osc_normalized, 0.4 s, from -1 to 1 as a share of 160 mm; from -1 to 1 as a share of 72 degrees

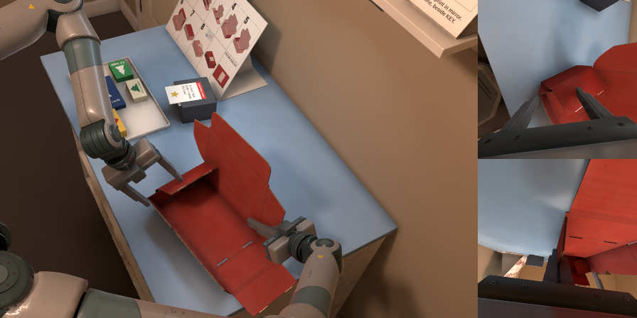R 654 -234 806, 4 85 -53, -100 5 0, 3. L 511 -29 855, 43 -20 -88, 86 -19 47, 95. Base. Camera 105 -643 1900, 47 42 -78, 74 -67 8

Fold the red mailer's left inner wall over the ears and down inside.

[-0.001, 0.004, 0.001, 0.000, 0.000, 0.000, 1.00, 0.125, -0.065, -0.071, 0.103, 0.106, -0.124, -0.84, 0.000, 0.000, 0.000]
